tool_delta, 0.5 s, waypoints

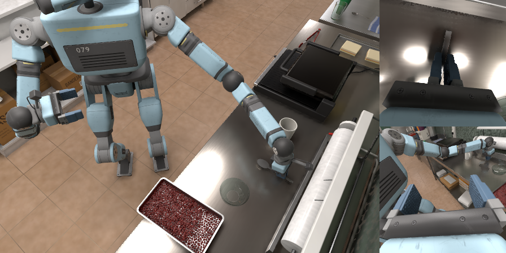R -397 646 584, 90 7 43, 43 5 -90, 94. L 396 995 489, 21 96 -17, -62 0 -79, 9. Camera 1023, 0 80 60, 100 0 0

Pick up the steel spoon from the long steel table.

R500499500 L510566429503510495491
